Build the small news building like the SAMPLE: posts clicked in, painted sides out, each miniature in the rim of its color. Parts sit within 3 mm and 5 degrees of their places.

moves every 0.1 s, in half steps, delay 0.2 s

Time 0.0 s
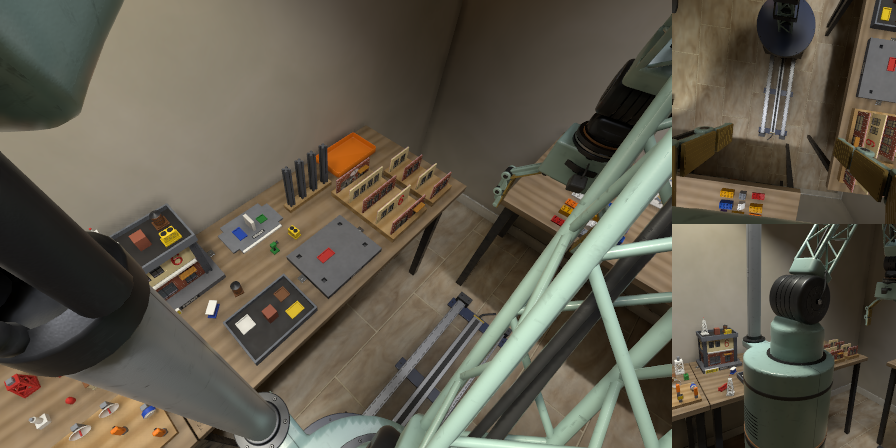C554 R616657362500600500429500571176e573477307

hold
B500500501
B500500504
B500500508
B500500512
B501500517
B501500521
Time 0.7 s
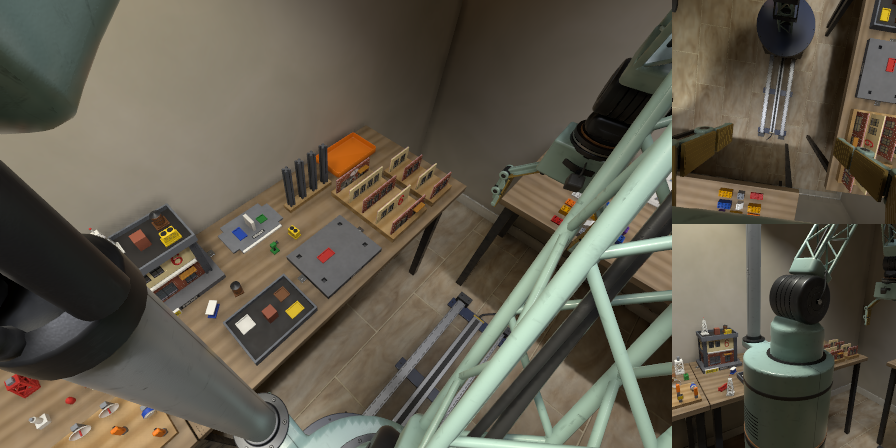C554 R614657363500600500428500570176e571477309

B501500525
B501500528
B502500533
B503500537
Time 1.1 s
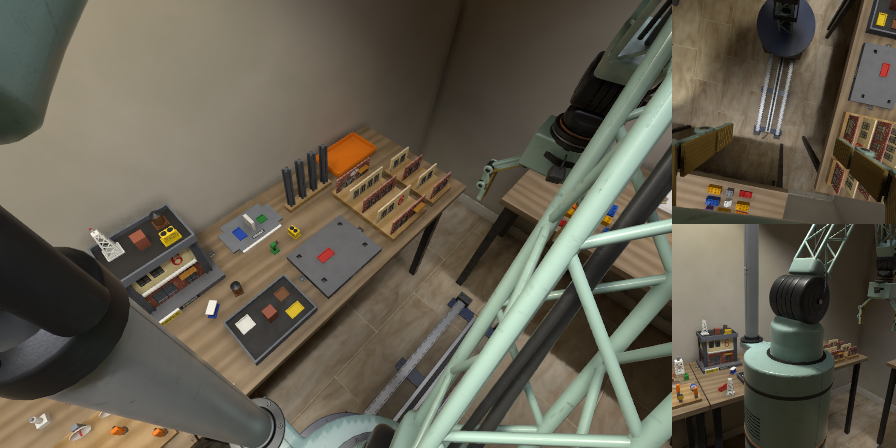C554 R606657370500600500424500565176e566477313

B503499541
B503499544
B504499548
B505499551
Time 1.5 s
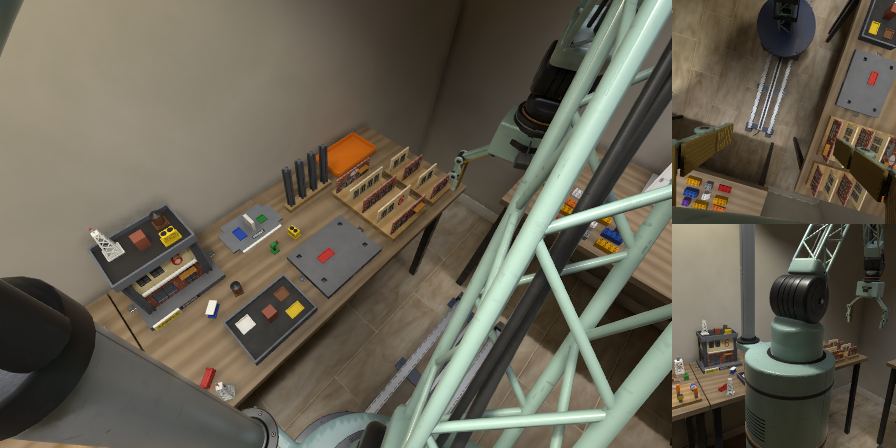C554 R590657380500600500417500556176e557477320

B507499555
B507498558
B508497562
B509497565
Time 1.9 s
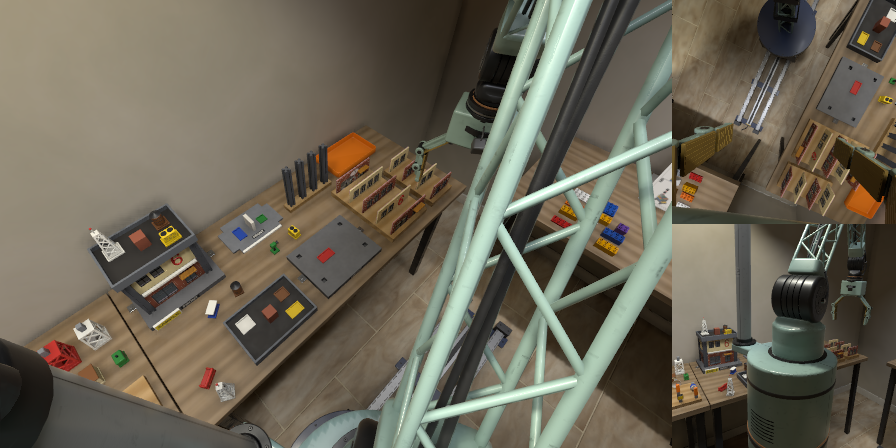C554 R568657392501600500410501543176e544477328

B510496568
B511494571
B512493573
B513492576
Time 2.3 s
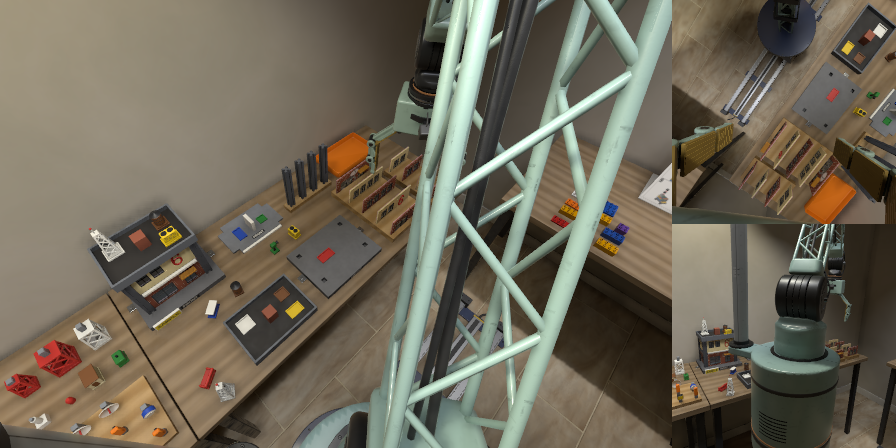C554 R540657403501600500403501526176e528477335

B514490578
B514489581
B514487582
B514485584
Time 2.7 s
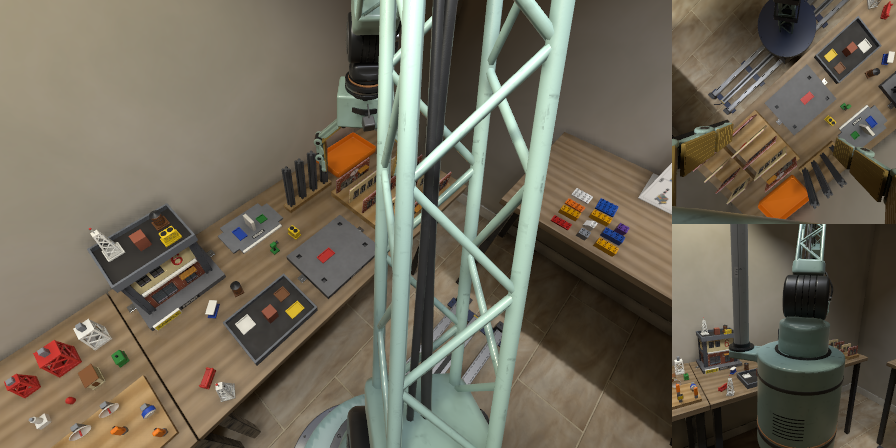C554 R507657409501600500400501504176e510477340

B515483586
B515482587
B514480588
B513478590
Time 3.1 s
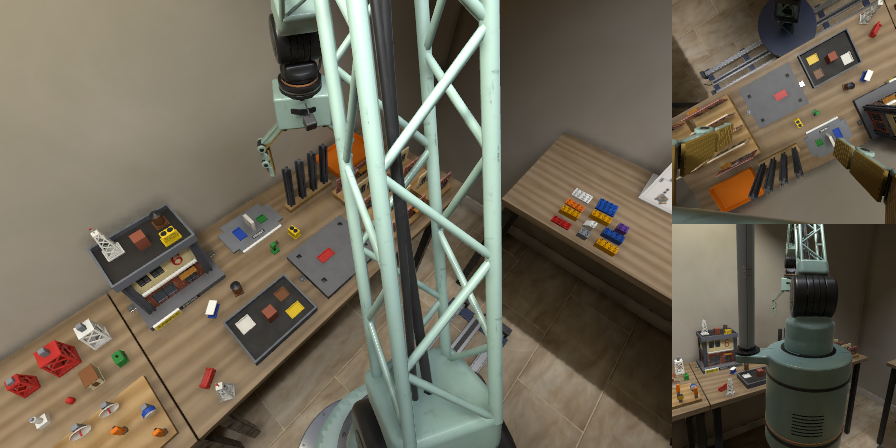C554 R472657407501600500402501480176e492477341

B512476591
B511475592
B510474592
B508472593
